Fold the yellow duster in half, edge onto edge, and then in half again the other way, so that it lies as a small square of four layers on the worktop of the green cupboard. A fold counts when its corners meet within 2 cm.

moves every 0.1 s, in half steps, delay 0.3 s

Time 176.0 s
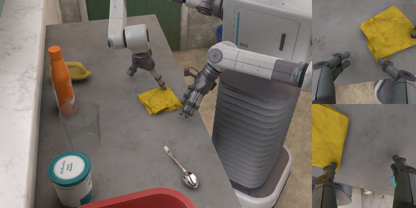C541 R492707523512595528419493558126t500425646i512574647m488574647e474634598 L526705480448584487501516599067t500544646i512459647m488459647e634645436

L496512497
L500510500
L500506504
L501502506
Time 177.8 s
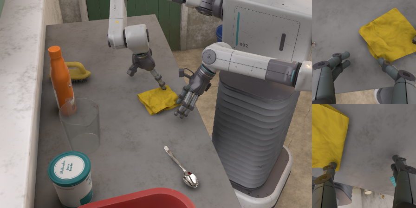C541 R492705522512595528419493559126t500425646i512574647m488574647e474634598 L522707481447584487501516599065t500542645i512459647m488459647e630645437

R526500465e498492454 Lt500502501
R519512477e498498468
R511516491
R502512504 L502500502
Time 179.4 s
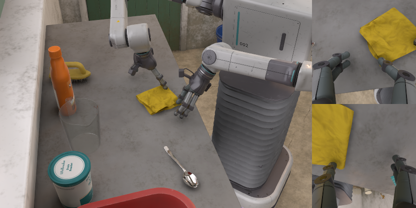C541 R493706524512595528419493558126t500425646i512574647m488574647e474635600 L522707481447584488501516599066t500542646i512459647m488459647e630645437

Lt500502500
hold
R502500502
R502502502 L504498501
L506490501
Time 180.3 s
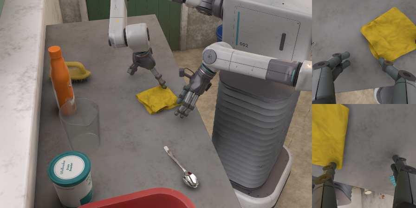C541 R493707525512595528419493559126t500424645i512574647m488574647e474636601 L522705481448584487501516599067t500543645i512459647m488459647e631644437

L529482488
L517490492
hold
hold
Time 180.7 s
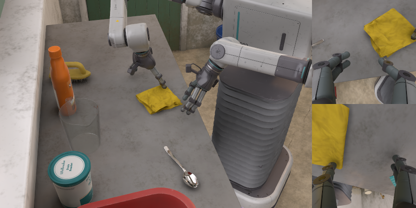C541 R493707525512595528419493559126t500425645i512574647m488574647e474636601 L528701479447584487501516599067t500543645i512459647m488459647e637642435

Rt500501501
R502496500
R506488497 L498498502
R509478491 L493500505
R517478476 L487502508
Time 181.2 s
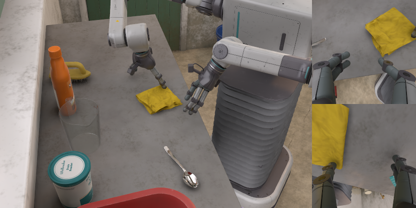C541 R493707525512595528419493558126t500424645i512574647m488574647e474636601 L529700478448584487501516599066t500543645i512459647m488459647e638642435

R525486461 L483504510
R527498456 L483506510
R522508465e498492454 L483510510
R514512480e497504472 L487512508
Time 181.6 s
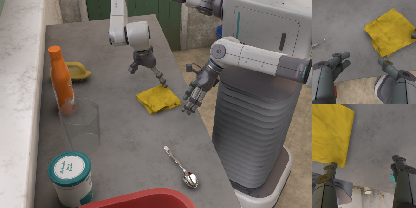C541 R495704521512595528419493558126t500426646i512574647m488574647e474632595 L526701479448584487502516599066t500543645i512459647m488459647e634642436

R507512493 L493516505
R504508500 L499514504
L502514502
Rt500499499 L502508502
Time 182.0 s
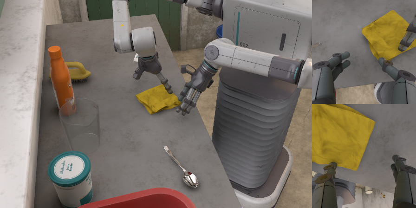C541 R498706514512595528419493558126t500425646i512574647m488574647e474632589 L523704481448584487501516599066t500543645i512459647m488459647e631644437

L500502504
R502500502 L497498508
L497498510
L497498510
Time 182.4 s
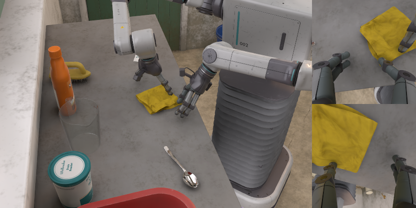C541 R498707514512595528419493558126t500425646i512574647m488574647e474632589 L522707481448584487501516599066t500542645i512459647m488459647e630645437

L497498508
hold
hold
hold
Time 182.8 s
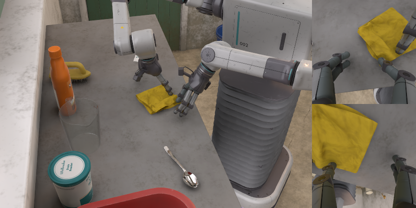C541 R498707515512595528419493559126t500424645i512574647m488574647e474632589 L521707483448584487501516599066t500542645i512459647m488459647e628645438

L504492500
Rt500501501 L506484499
L511474495
L521468489
L536468483
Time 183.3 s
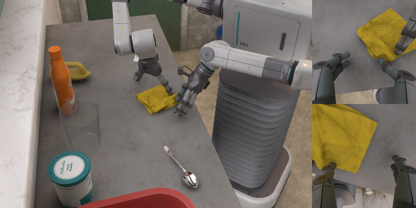C541 R498707514512595528419493559126t500424645i512574647m488574647e474632589 L521706483448584487502516599066t500542645i512459647m488459647e628644438

Rt500501500 L544476482
L533484488
Rt500501500
hold
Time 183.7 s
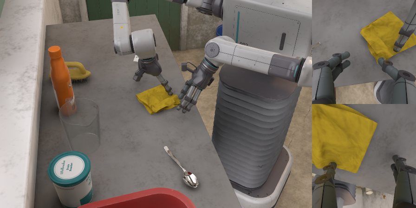C541 R498707514512595528419493559126t500425646i512574647m488574647e474632589 L526701481447584487501516599066t500542645i512459647m488459647e635642435

hold
L502498500
hold
L504498498
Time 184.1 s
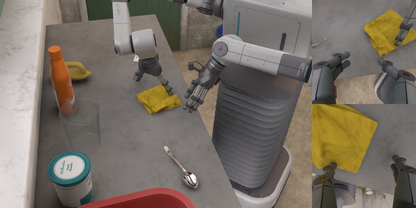C541 R498707514512595528419493559126t500425645i512574647m488574647e474632589 L529699480447584487501516599066t500542645i512459647m488459647e637642435

hold
hold
hold
R500486500 L489500505
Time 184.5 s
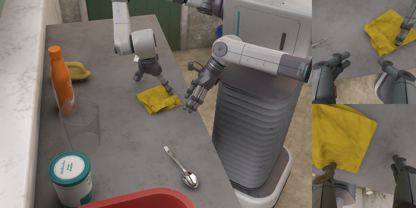C541 R498707514512595528419493559126t500425645i512574647m488574647e474632589 L529700479448584487501516599066t500542645i512459647m488459647e637642435

R496474499 L473502509
R485462490 L463508511
R473458477 L461514513
R468464456t500499500 L471518510
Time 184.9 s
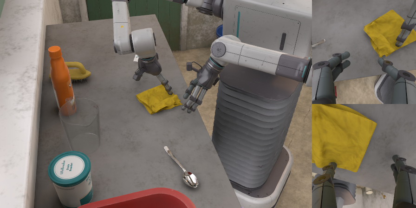C541 R498705514512595528419493559126t500425646i512574647m488574647e474631589 L526700480448584487501516599066t500542645i512459647m488459647e634642436

R474476441 L485520506
R494488434 L494520503
R511500440e506498437 L498516502
R519510457 L500508502
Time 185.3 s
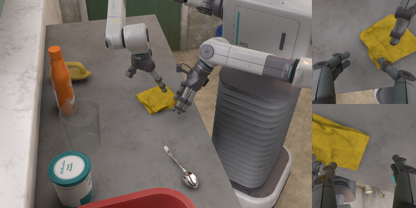C541 R491698506512595528419493558126t500425646i512574647m488574647e475627582 L519704482448584487502516599066t500542645i512459647m488459647e628644438

R517516476 L502504502
R511520489
R501522494
R493518493
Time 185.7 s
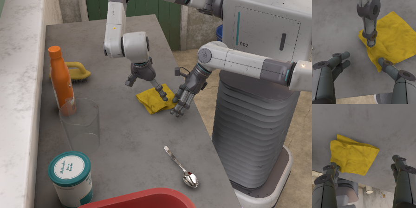C541 R494700496512595528419493558126t500424646i512574647m488574647e477627572 L518707482447584487501516599066t500542645i512459647m488459647e627646439

R489514491
R487510492
R485506490
R482502488
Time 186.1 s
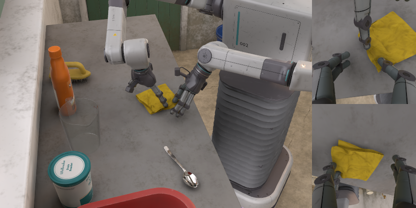C541 R493704494512595528419493558126t500424646i512574647m488574647e477628570 L518707482447584488501516599065t500541645i512459647m488459647e627646439

R482500488 Lt500502501
R483498490
R485500490
R491502495
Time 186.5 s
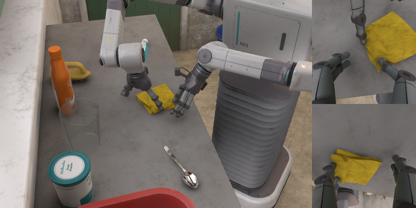C541 R488706492512595528419493558126t500424645i512574647m488574647e477629567 L518707482447584488501515599065t500541645i512459647m488459647e627646439

R498502498t500501500
R502500500
hold
hold
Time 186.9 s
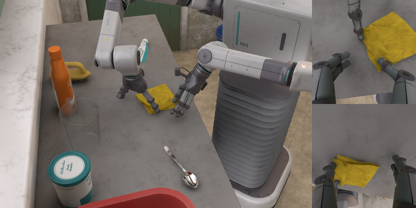C541 R486707490512595528419493558126t500424645i512574647m488574647e477629566 L518707482447584488501515599065t500542646i512459647m488459647e627646438

Lt500502500
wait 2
R502492500
R500484500 Lt500502500
R500472502
R499462504 L504500501
R489456511e499496510 L504494501
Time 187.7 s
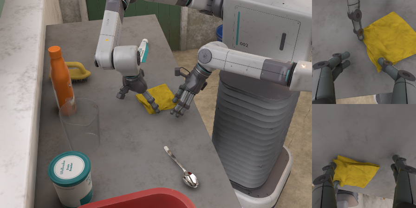C541 R486706490512595528419493558126t500425645i512574647m488574647e477629566 L518707482447584488501515599066t500542645i512459647m488459647e627646439

R479452523 L506486501t500502501e500492500
R477458539 L516474498
R482464549 L532460494
R490482550 L549468490t500499500
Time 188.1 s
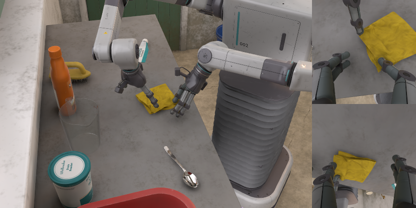C541 R484699491512595528419493559126t500425645i512574647m488574647e477627570 L519706482448584488501515599067t500543645i512459647m488459647e627645438

R495488539 L557474485t500498499
R500494520 L539486487
hold
R500498502 L502498500
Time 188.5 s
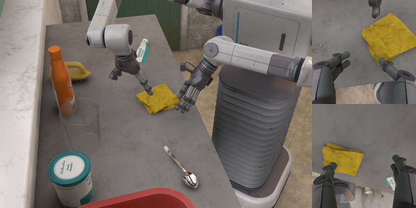C541 R479693501512595527419493559126t500425645i512574647m488574647e476626579 L526700481447584487501516599067t500544646i512459647m488459647e636642435

hold
hold
hold
R506496499
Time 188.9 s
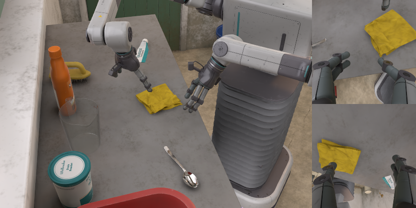C541 R479693503512595528419493558126t500425645i512574647m488574647e476626580 L529699479447584487501516599066t500542645i512459647m488459647e637641435

R506496499 L504496501
hold
hold
L502498502
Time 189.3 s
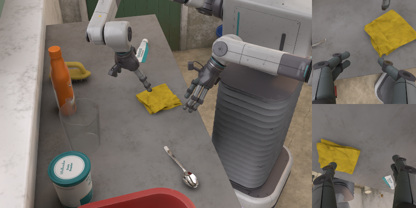C541 R479693503512595528419493558126t500425645i512574647m488574647e476626580 L529699479447584487501516599066t500542645i512459647m488459647e637641435

hold
R513498504
R530502510
R550508516e497510504
R567514522
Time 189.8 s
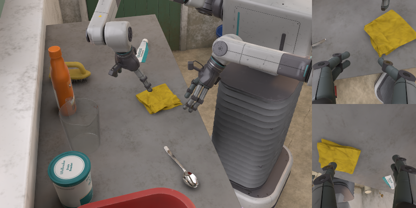C541 R480693503512595528419493558126t500425645i512574647m488574647e476626581 L529699480448584487501516599066t500542645i512459647m488459647e637641435

R574524525 L498500502
R569534524 L488504503
R559540519 L480510504
R538540513 L476514505
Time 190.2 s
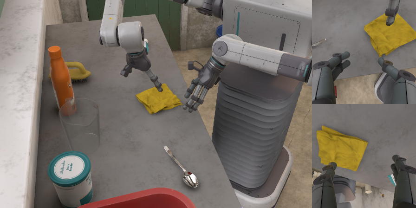C541 R492697507511595528419493558126t500425645i512574647m488574647e475627584 L529699480447584487501516599066t500542645i512459647m488459647e637641435

R517532506 L480516504
R506520503 L486518504
R504510501 L494520503
L500518502
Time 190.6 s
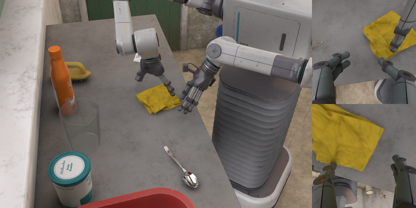C541 R501705510511595528419492558126t500425645i512574647m488574647e475629584 L524703481448584487502516599066t500542645i512459647m488459647e632643436

L502512502
L500504504
L499500506
L497500508
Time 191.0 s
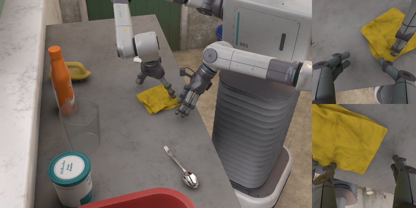C541 R501707510512595528419493559126t500425645i512574647m488574647e475629584 L522707481447584487501516599066t500542645i512459647m488459647e631645437

L497500508t500501501
L497500508t500502501
L497500508
L497500508
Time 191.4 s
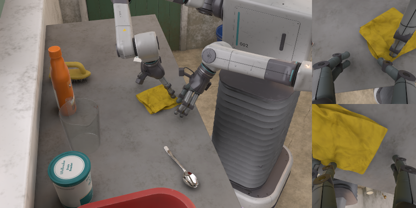C541 R501707510512595528419493559126t500425645i512574647m488574647e475630584 L521707482447584487502516599064t500540645i512459647m488459647e629645437

L499500506t500504501
L500500504
Lt500506500
Rt500499500 Lt500506500
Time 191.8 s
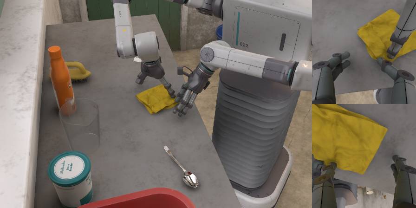C541 R501707510512595528419493558126t500425645i512574647m488574647e475630584 L521707484447584487502516599063t500539646i512459647m488459647e628645438

Lt500506500
Lt500506500
hold
L504496501t500506500
L506490499
R502496500 L511480495
R502490502 L519470492
R502480504 L527468489t500497500
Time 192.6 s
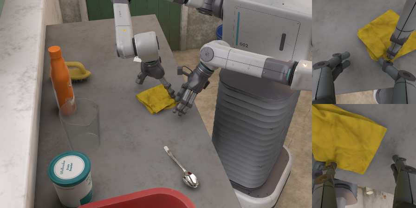C541 R501707510512595528419493558126t500425646i512574647m488574647e474630584 L521706484448584487502516599068t500545645i512459647m488459647e628645438

R499472506e500498504 L535470488t500496500
R491468507e499502508 L533478488t500496500
R481466510 L525486491
R473470513 L516494496
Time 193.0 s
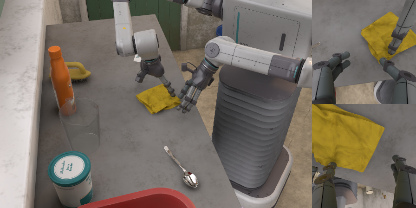C541 R500704510512595528419493558126t500424646i512574647m488574647e475629585 L526700481447584487501516599068t500544645i512459647m488459647e634642436

R470478516
R477486511
R493492505
hold
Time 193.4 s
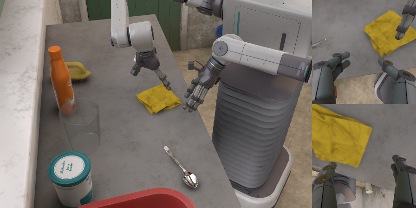C541 R495698513512595528419493559126t500424646i512574647m488574647e475629589 L529699480447584487501516599066t500542646i512459647m488459647e637642435

hold
R504500483 L492498503
R502504466 L479500509
R503512457 L469502512
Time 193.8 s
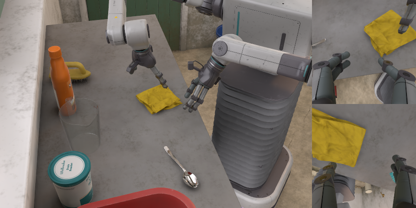C541 R493698513512595528419493558126t500424646i512574647m488574647e475629590 L529699480447584487501516599066t500542646i512459647m488459647e637642435

R503520459 L465504512
R503526473 L469508514
R504530487 L475512513
R503526496 L485516510
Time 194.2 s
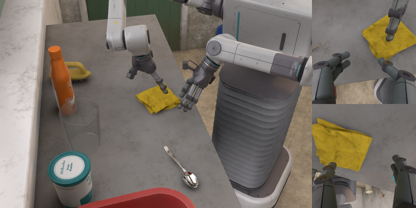C541 R493701505512595528419493558126t500424646i512574647m488574647e475628581 L523700482448584487501516599066t500542646i512459647m488459647e631642437

R504518500 L497518504
R504508501e497514492 L502514502
Re498510496 L506510501
L510504501
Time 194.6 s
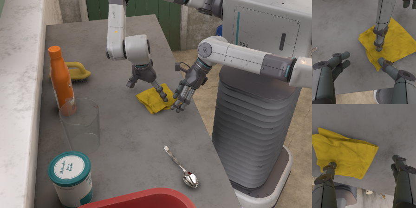C541 R493707503512595528419493558126t500424645i512574647m488574647e475629578 L518704484448584487501516599066t500542646i512459647m488459647e627644439

Rt500501500 L514500500e506496497
L516498502
L516498502
L516498500
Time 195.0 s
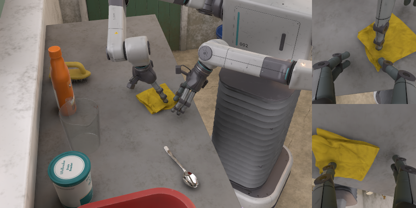C541 R493707503512595528419493559126t500424645i512574647m488574647e475630579 L520706484447584487501516599066t500542646i512459647m488459647e627644438

R502498500 L516498500
L514498500
L510498501
L506500501
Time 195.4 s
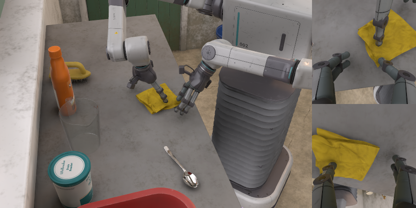C541 R493707503512595528419493558126t500425645i512574647m488574647e475630578 L523706484447584487501516599066t500542646i512459647m488459647e629644437

L504502501
hold
hold
hold
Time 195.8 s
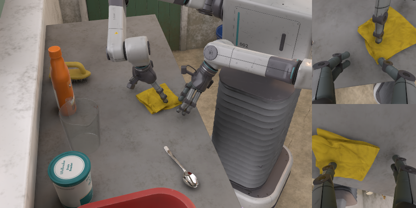C541 R493707503512595528419493558126t500425645i512574647m488574647e475630578 L524706484447584487501516599066t500542646i512459647m488459647e630644437

hold
hold
R500498502
hold
Rt500501501
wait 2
R502494500 L502490500
